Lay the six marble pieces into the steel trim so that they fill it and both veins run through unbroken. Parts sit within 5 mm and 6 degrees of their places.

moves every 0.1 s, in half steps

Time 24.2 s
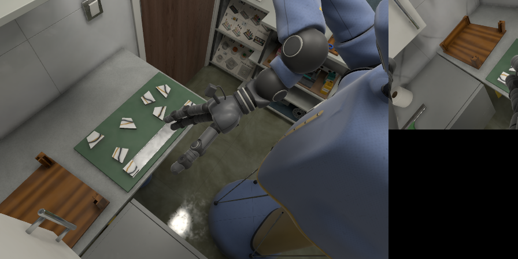C560 R503638320420550467490544589152t500408677i515590678m485590678e562560449

R501498496
B498500505
B493500519
B487500537
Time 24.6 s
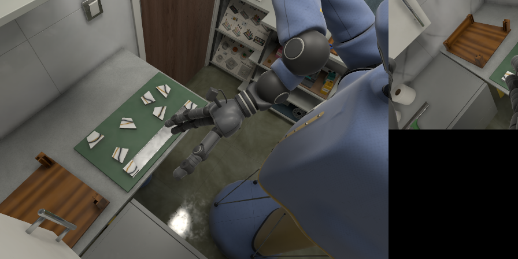C560 R504638314421549464487544589152t500408677i515590678m485590678e560560447

B482500552
B479499562
B478499565
B479499561
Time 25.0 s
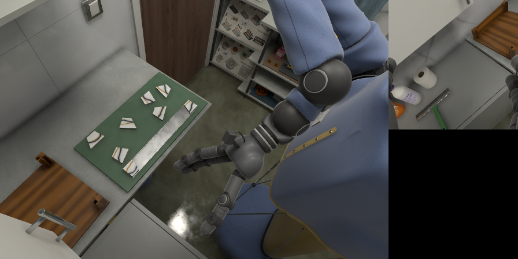C560 R516638285429550450471543585152t500408677i515590678m485590678e547560427

R500500502 B483500549
B488500536
B494500517
hold
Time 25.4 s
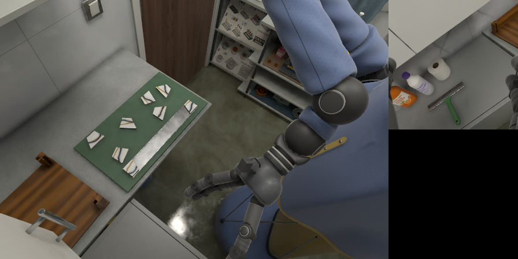C560 R523638272433550445464543583152t500408677i515590678m485590678e541560414

hold
hold
hold
hold
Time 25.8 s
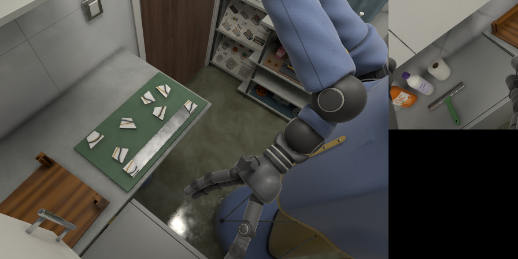C560 R523638273433549445464544582152t500408677i515590678m485590678e541560414

hold
hold
hold
R500500502t500507500i500493500m500493500
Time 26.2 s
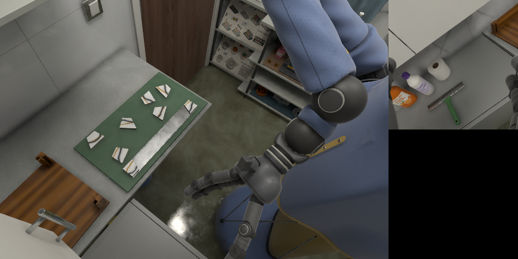C560 R523638273433550445464544582152t500409677i515590678m485590678e541560414

R501500506502502498500t500512500i500488500m500488500
R499502514503504497500t500511500i500489500m500489500
R497504522503504497500t500509499i500490499m500490499
R495506534505504495500t500507499i500489499m500489499
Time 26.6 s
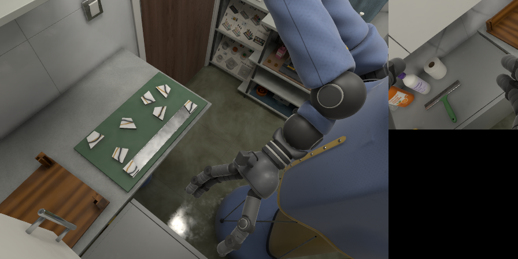C560 R522639276433551447466543584132t500422677i515576678m485576678e542560417

R493506543506506493500t500506500i500489500m500489500
R490508553506510491500t500506500i500488500m500488500
R489512561508512492500t500507500i500488500m500488500
R487514571508512492500t500508500i500488500m500488500
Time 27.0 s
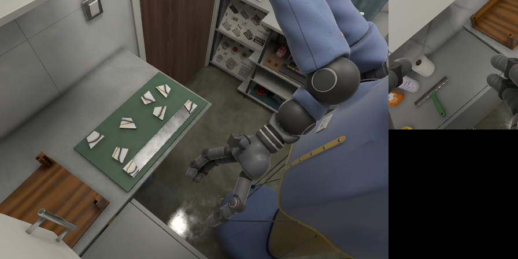C560 R520642290433558454475540588105t500431677i515559678m485559678e545559425

R482518580508514490500t500508500i500488500m500488500
R480522592508514490500t500509500i500488500m500488500
R481524598506516489500t500509500i500495500m500495500e532516579
R478528608506518489500t500510500i500495500m500495500e536520586
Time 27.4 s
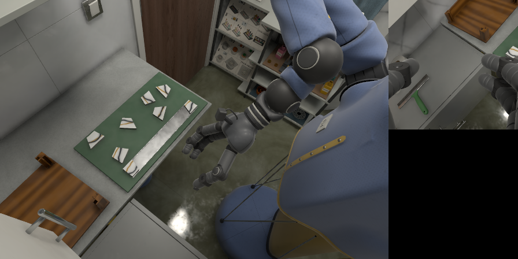C560 R515647311433565464488538592084t500442677i515548678m485548678e551562440

R477532614506518489500t500510500i500496500m500496500e544520588
R477534616505518489500t500510500e567502588
R477534616505520489500t500502500i500497500m500497500e567504586
R477534614503518488500t500510499i500490499m500490499e556532588
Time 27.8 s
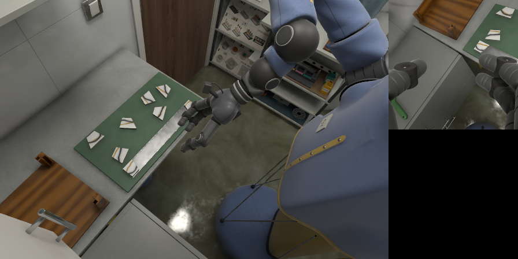C560 R510654334434570474501536593071t500451677i515545678m485545678e563564459

R475538615503518488500t500503500i500498500m500498500
R474540617501518488500i500502500m500502500
R477540614501518488500
R477542614501518488500e556562582
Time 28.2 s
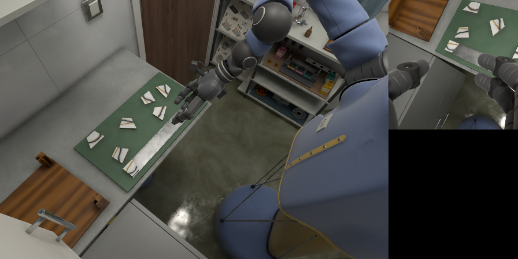C560 R504664363438577483518535592066t500455677i515543678m485543678e573576478

R478542612499518487500e562560579
R478546612499518487500e562560573
R476548611499516485500e559562566
R476552609497516485500e559562560
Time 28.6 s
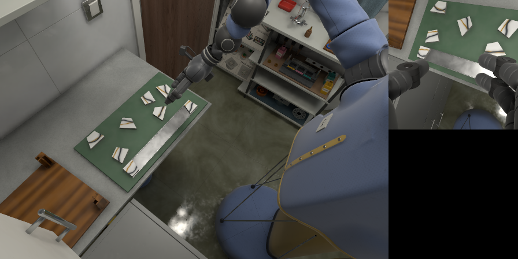C560 R499673384444582488530534589067t500454677i515544678m485544678e586588493

R476554609498518483500
R476554607498518481500
R477558604498518479500
R477564604499518477500
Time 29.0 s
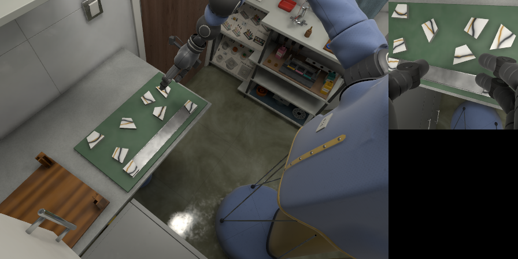C560 R493687411457590492548530582067t500454677i515544678m485544678e594599502

R478566600499518475500e509534514
R480568590499516475500e497528505
R480568580501516476500e484522499
R483568568501516476500e472498486
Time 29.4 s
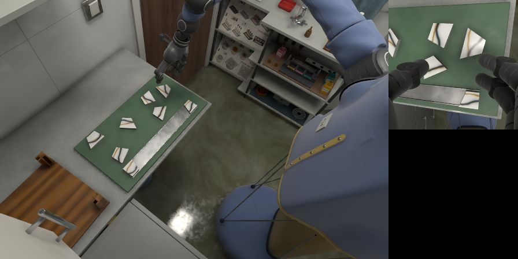C560 R489703431474596495562521575067t500454677i515544678m485544678e594605503

R485566558503514476500e465490480
R488560545503512478500e460502479
R493558533502510480500e453502473
R495552521504508482500e455490472
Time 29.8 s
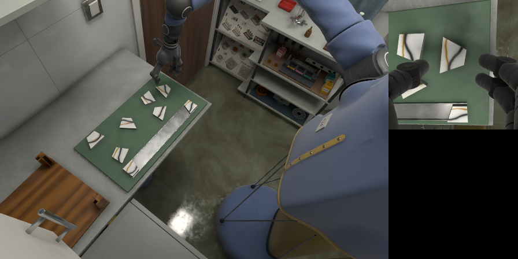C560 R487716439488599497570511571067t500454677i515544678m485544678e586604498

R497546514503508484500e453500471
R496538507503508486500e460508477
R500530502503506488500e467516483
R500518500
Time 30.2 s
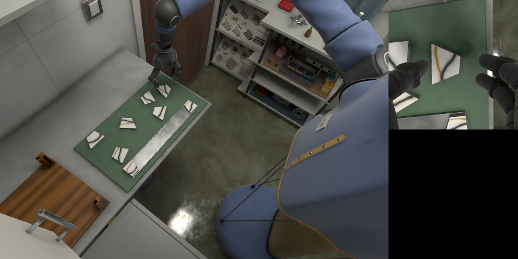C560 R487725442499600499575501567067t500454677i515544678m485544678e578604493

R500510498503502497500
hold
hold
R501498496
hold
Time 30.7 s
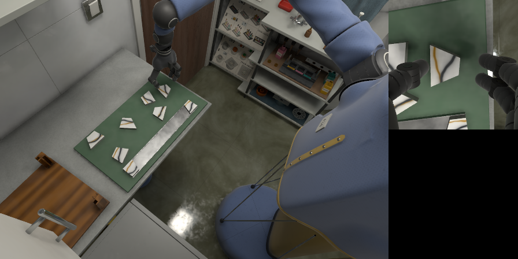C560 R486726442500600500575500566067t500454677i515544678m485544678e576605492

hold
hold
R501496496
R503494495
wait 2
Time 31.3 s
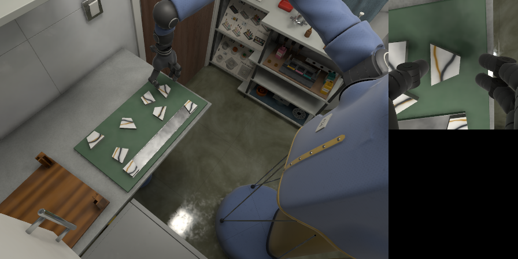C560 R487726442500600500575500566067t500454677i515544678m485544678e576605492

hold
R496506483t500501500i500499500m500499500
R492514470500500498500t500508499i500494500m500494500
R495522474t500503500i500497500m500497500
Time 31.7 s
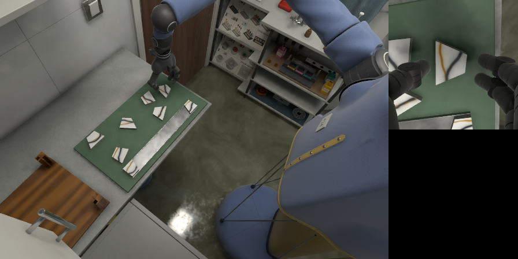C560 R486728438501600500575499566060t500458676i515541678m485541678e573606491

R499524487t500507499i500494499m500494499
R501522496t500516497i500487498m500487498
R502518498t500504500i500497500m500497500
R502514498t500495501i500503501m500503501
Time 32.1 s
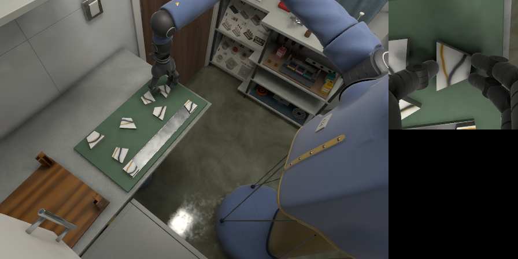C560 R486733438501600500575499566044t500467675i515534677m485534677e571609490

R502510498t500490502
R500506498t500493501i500504501m500504501
Rt500497500
R500500498500500500500t500496501i500501500m500501500
hold
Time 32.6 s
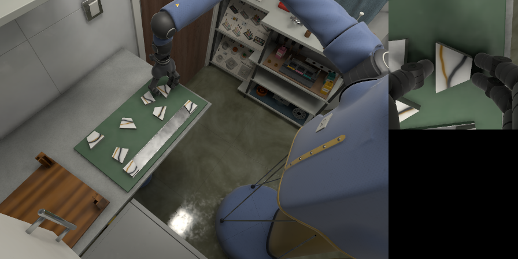C560 R486734438501600500575499566055t500461676i515538678m485538678e571610491

Rt500502501i500496500m500496500
Rt500504500i500495500m500495500
Rt500505500
Rt500505500i500495500m500495500
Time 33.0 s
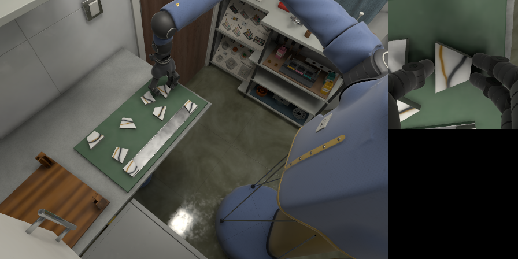C560 R486734438500600500575500566050t500462677i515535678m485535678e572610491

Rt500505500
R502500498t500505500
Rt500510497i500494498m500494498
Rt500520494i500487496m500486496
R502498498t500526492i500482495m500482495
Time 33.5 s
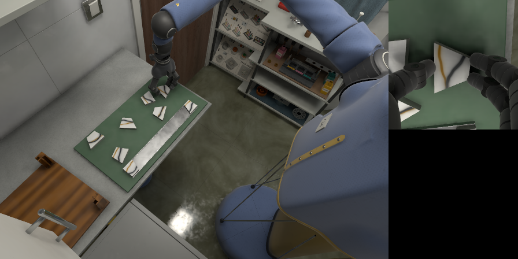C560 R486734438500600500575500566045t500464676i515532678m485532678e572610491

R502492498t500524492i500483495
R501482496
R501470494500502500500t500523493i500483496
R506462489500508500500t500522494i500484496m500483496
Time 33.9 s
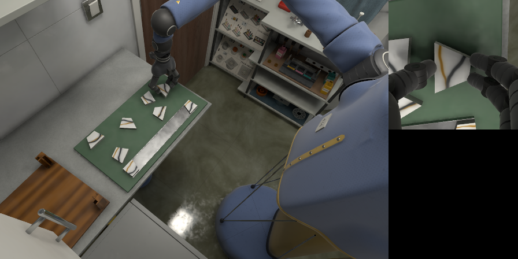C560 R486731438500600500576500565044t500465676i515532678m485532678e572609491

R518462473500528500500m500484496e502466492
R528466455502548500500t500521494e499456487
R538474441502564498500e499476494
R545488434500574498500t500520494i500485496m500485496e496508499
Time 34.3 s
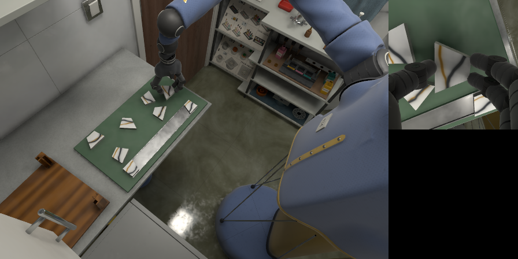C560 R492725428500600500594500533044t500465676i515532678m485532678e573601489

R548498433500580500500t500519494e499522506
R548502433500580500500e493526503
R548506433498580500500e492524500
R546512430500580500500
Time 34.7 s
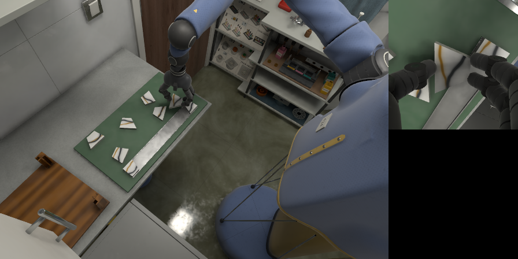C560 R503726414500600500597500474044t500465676i515532678m485532678e572605490

R543514434500574498500
R533510450498556498500e488502491
R521508470498536500500e492478488
R512502484500516500500e497480493
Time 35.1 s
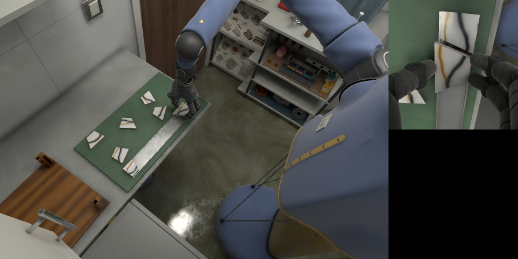C560 R508729406500600500582499443044t500465676i515532678m485532678e568605487

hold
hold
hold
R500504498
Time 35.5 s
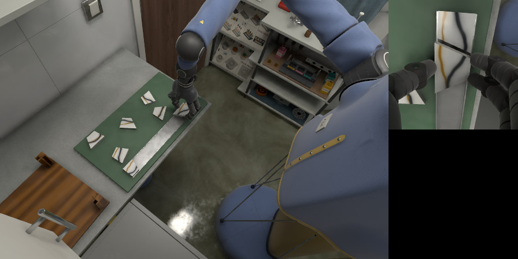C560 R509729405501600499581499442044t500465676i515532678m485532678e568605486

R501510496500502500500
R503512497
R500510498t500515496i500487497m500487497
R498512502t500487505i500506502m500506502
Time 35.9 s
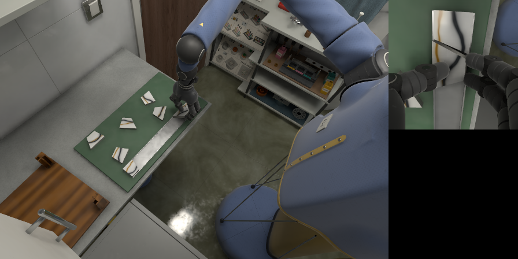C560 R510731405501600499581499441019t500483671i515525676m485525676e567606486

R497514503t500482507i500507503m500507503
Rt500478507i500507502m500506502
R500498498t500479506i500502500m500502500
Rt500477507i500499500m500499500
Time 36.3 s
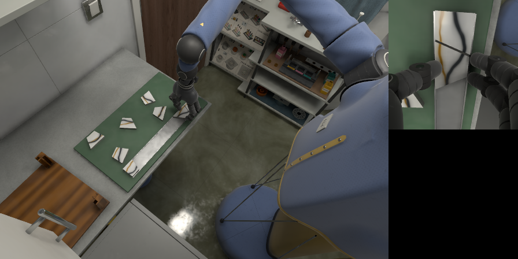C560 R509731405500600500581500441043t500466677i515532678m485532679e568606487

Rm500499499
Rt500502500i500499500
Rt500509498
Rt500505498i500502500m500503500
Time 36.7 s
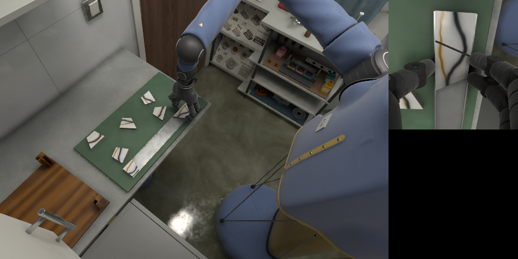C560 R509732405501600499581499441044t500465678i515531678m485531678e567607487

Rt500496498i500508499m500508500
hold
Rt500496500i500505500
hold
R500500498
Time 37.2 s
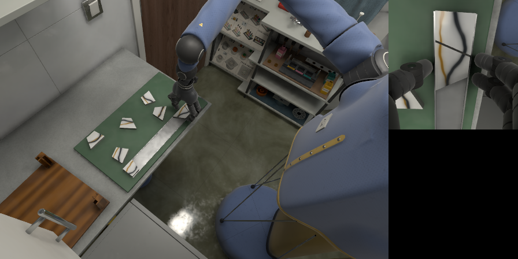C560 R509732405501600499581499441057t500459677i515539678m485539678e567607487

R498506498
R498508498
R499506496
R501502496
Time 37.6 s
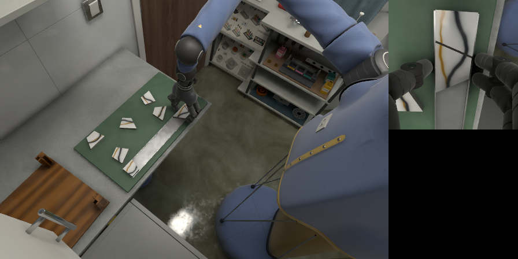C560 R509734405501600499581499441057t500459677i515539678m485539678e567608486

hold
hold
R500498498t500502500i500498500m500498500
Rt500505500i500495500m500495500
Rt500505500i500495500
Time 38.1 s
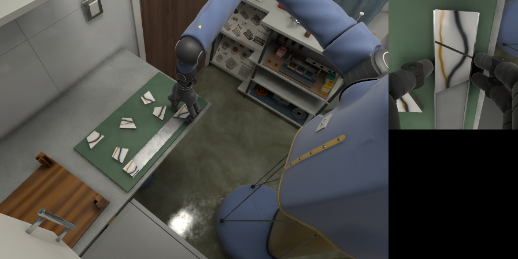C560 R509734405501600499581499441055t500460677i515538678m485538678e567608487

Rt500506500i500495500m500495500
Rt500502500i500499500m500499500
Rt500512497i500491498m500492498
Rt500521493i500483495m500484496
Rt500524492i500481495m500481495
Rt500521493i500482495m500483495
